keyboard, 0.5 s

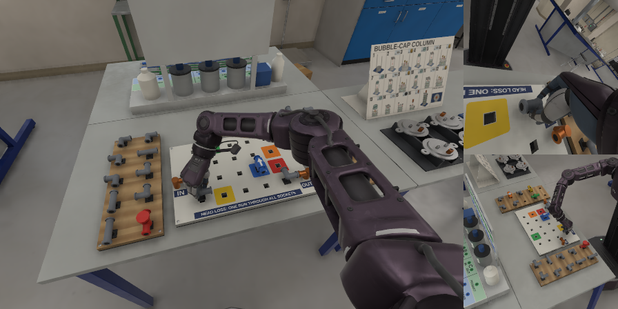R -91 522 334, -1 100 -2, -51 -2 -86, 14, tips 13 20 105, 12 55 106, 6 37 59, -8 34 53, -18 33 48. Base. Head -15 47. Camera 570, 0 74 68, 100 0 0

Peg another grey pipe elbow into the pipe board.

> d1 f8 w1 x14
